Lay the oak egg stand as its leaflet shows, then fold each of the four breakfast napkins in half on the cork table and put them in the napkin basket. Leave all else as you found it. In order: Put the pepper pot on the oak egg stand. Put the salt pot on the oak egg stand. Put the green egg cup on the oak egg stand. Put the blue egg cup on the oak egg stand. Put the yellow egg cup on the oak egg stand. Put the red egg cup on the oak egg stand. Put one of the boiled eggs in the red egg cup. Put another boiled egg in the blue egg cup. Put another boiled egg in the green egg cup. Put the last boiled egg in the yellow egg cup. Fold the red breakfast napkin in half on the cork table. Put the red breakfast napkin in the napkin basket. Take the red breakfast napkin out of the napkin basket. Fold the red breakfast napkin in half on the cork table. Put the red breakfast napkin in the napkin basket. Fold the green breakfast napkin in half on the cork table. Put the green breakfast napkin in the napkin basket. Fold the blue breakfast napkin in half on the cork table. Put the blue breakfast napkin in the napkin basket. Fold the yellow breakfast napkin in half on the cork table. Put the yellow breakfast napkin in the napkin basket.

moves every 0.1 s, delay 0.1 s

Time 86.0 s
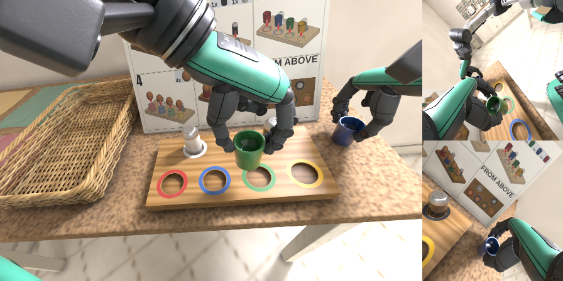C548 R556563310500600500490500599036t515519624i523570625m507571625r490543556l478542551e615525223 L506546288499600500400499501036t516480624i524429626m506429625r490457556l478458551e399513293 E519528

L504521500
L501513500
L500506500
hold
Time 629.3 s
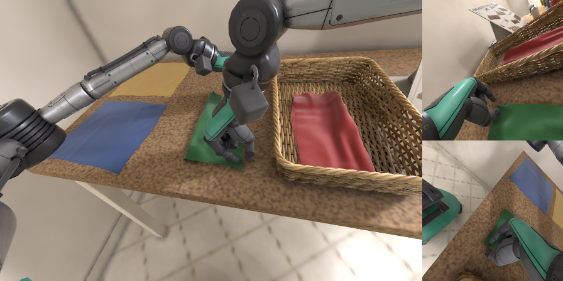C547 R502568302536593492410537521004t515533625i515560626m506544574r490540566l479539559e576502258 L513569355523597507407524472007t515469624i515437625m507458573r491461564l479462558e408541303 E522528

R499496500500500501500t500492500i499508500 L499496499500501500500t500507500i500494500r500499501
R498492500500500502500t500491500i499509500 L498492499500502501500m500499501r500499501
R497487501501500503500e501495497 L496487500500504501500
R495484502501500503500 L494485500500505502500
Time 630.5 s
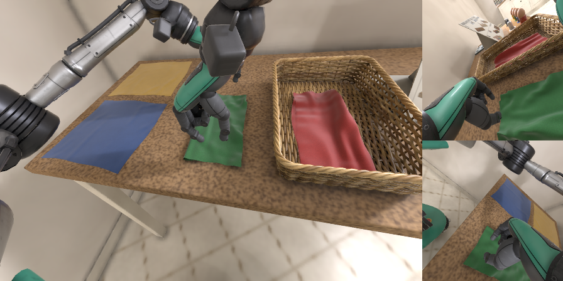C547 R488557307516599496404516522018t515524625i515570626m506544574r490540566l479539559e573502259 L499557355512599502401512499017t515476624i515431625m507457574r491460566l479461559e409535304 E522528

R480494507501500507500 L480493500500510506500
R481495507502500507500 L480494500499510506500
R483495507502500507500 L482495501499510505500
R486496506502500506500 L485495500500508504500
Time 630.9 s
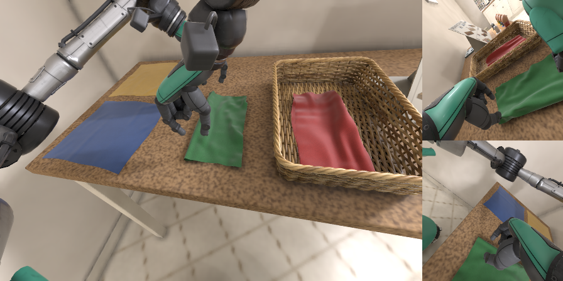C547 R479555311506600498403506522018t515524625i515570626m506544574r490540566l479539559e570505262 L490555356504600500401504514017t515476624i515431625m507457574r491460566l479461559e410534305 E522528

R489496504501500504500 L489496500500506503500
R492497502501500503500 L492497500500504503500
R496499501 L496498500
hold
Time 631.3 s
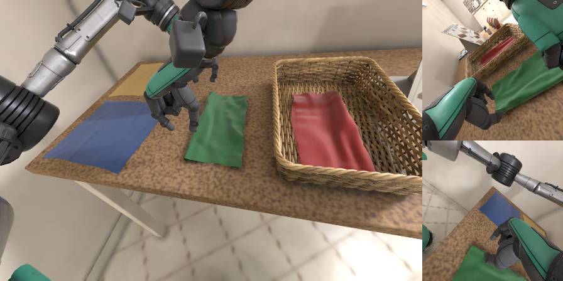C547 R475554313500600500403500522018t515524625i515570626m506544574r490540566l479539559e568507263 L486554356500600500403500522017t515476624i515431625m507457574r491460566l479461559e412532305 E522528

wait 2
R500501499t500497500i500503500 L500501499t500495500i500504500
R500504499 L500503499
R500507500 L500504500t500495500
R501508500 L501505500t500499500i499500500
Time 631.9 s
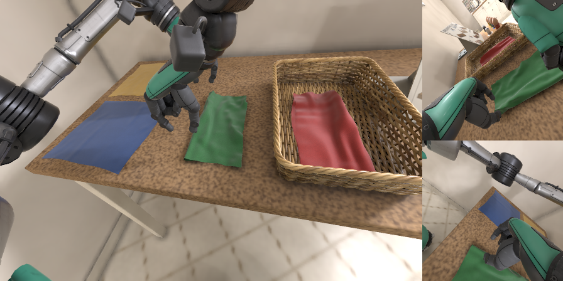C547 R475555313500600500403500522021t515522625i515572626m506544574r490540566l479539559e568507263 L486555356500600500402500522013t515473624i515433625m507457574r491460566l479461559e411532305 E522528

R501510500e501501500 L501506500t501493498i501507498m500500499
R501511500 L501506499t500499500i500501500m499500500
R500511500 L500506499t500496499i500503499
R501512500 L500507499t500490497i501510497m500500498r499500498l500500498
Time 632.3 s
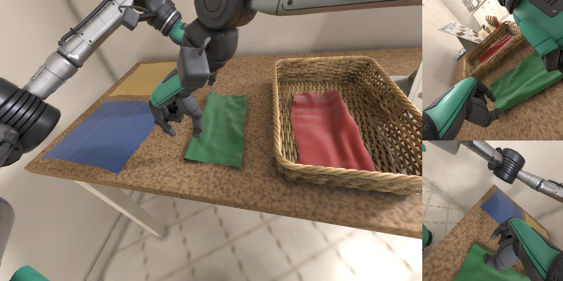C547 R475559313500600500402500522022t515521625i515573626m506544574r490540566l479539559e568508264 L486557356500600500402500522006t516468623i516438624m506457573r491460566l479461559e411533305 E522528

R501512500 L501507500t500501501i500499501m500500501r499500501l500500501
R501512501 L501507500t500499500i500500501m500500501r500500501l501500500
R501512500 L501507500t501494498i501505498m500500498r500500498l501500499
R500512500 L500507499t499504501i499498501m500500501r500500501l501500500
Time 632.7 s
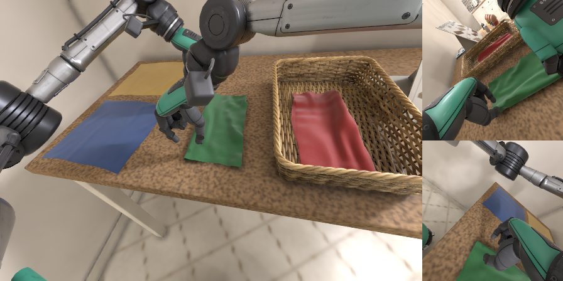C547 R475564313500600500403500522022t515521625i515573626m506544574r490540566l479539559e569511264 L486560356500600500403500522003t515466624i516439625m506457574r490460566l479461559e411535305 E522528

R500510500 L500506499m500500501r500500501l500500501
R500508500e500501500 L500505500t499508502
R500506499 L501503500
R500504499 L501502499
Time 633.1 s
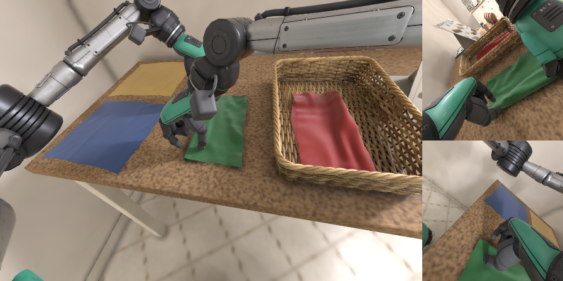C547 R475569313500600500403500522022t515521625i515573626m506544574r490540566l479539559e569513265 L486563356500600500402500522007t515469624i515437626m506457574r490460566l479461560e410536304 E522528

hold
R500501500
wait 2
R502501500t501500500
R503501499
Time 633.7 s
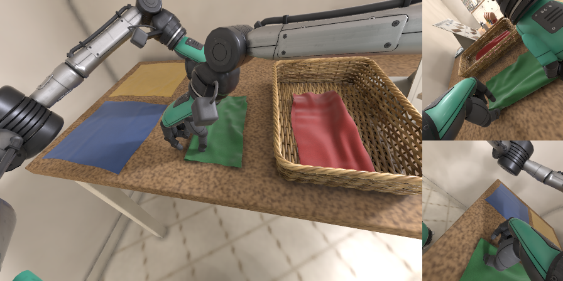C547 R475570313500600500403500522022t514521625i515573626m506544574r490540566l479539559e569513265 L487564356500600500402500522007t515469624i515437626m506457574r490460566l479461560e410536305 E522528

R504501499t501499500
R505501499 L500500500
R505501499
R505501499i500498499
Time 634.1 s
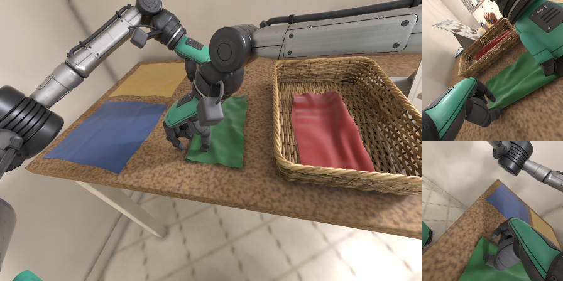C547 R477570313500600500403500522023t515521624i515574626m506544574r490540566l479539559e570513265 L487564356500600500402500522007t515469624i515437626m506457574r490460566l479461560e410536305 E522528

R504501499
R504501499i500498499
R504501498t500498500
R505501498i500501501
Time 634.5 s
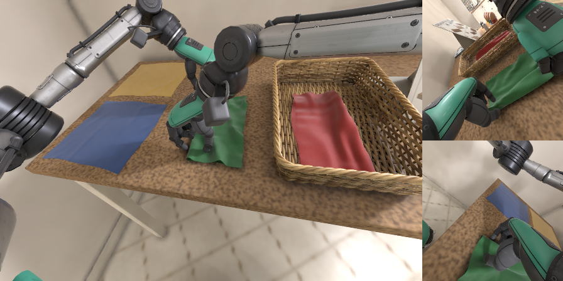C547 R478570313500600500403500522021t516522624i515572625m506544574r490540566l479539559e572513264 L487564356500600500402500522007t515469624i515437626m506457574r490460566l479461560e410536304 E522528

R505501499t500497500
R504500499
Ri500499500
R501501500t500500501
